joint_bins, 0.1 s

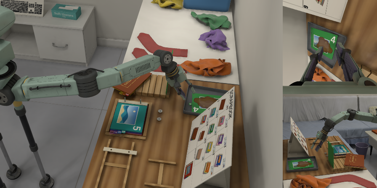R joints -9 103 -105 51 -92 61 130, 918 419 120, 51 19 -84, -76 -35 -54, 40. Torso joints 604. Base. Camera 1116 -771 1191, -25 69 -68, 93 36 1

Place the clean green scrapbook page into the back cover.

130 132 132 128 134 136 94 85 128 128 128 128
